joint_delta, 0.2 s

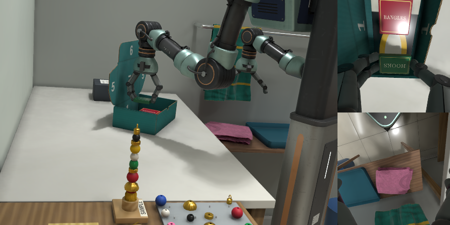R joints -15 -3 127 -5 -108 -47, 336 -239 914, 6 -4 -100, 72 70 2, 126, tips 0 -99 128, 12 99 131, -12 98 131. L joints 5 1 106 1 -112 27, 432 241 911, -1 0 -100, -89 -45 1, 55, tips 0 38 145, 12 -34 147, -12 -34 147. Torso joints 828. Base. Camera -627 1259 1270, 65 -71 -27, -71 -69 11

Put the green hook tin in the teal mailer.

R499499501499500499500t500500501i500501500m500501499 L498482444481564493485t500489498i500508499m500510498 B500500500
